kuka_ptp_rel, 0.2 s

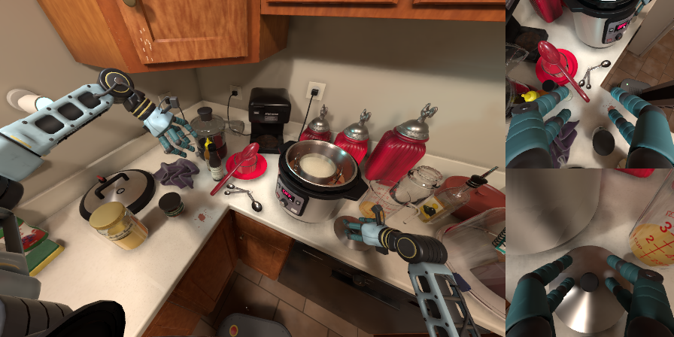R joints -13 26 8 115 37 -64 76, 481 -304 38, 61 20 -76, 31 -95 0, 46, tips 19 -31 131, 19 31 131, -19 31 131, -19 -31 131. L joints 91 67 -80 84 -62 81 -146, 533 297 292, 16 -55 -82, -96 -28 0, 57, tips 18 36 131, 19 -36 131, -19 -36 131, -19 36 131. Torso joints 830. Base. Head 10 45. Camera 133 15 623, 70 12 -71, 17 -98 0

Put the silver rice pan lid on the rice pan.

R: GRIP(23.8)
R: SET_thumb({thumb_x 0.0, thumb_y 1.7, thumb_z 0.1})
R: SET_index({index_x 0.0, index_y -1.3, index_z 0.1})
R: SET_middle({middle_x 0.0, middle_y -1.3, middle_z 0.1})
R: SET_ring({ring_x 0.0, ring_y 1.3, ring_z 0.1})
L: GRIP(57.0)
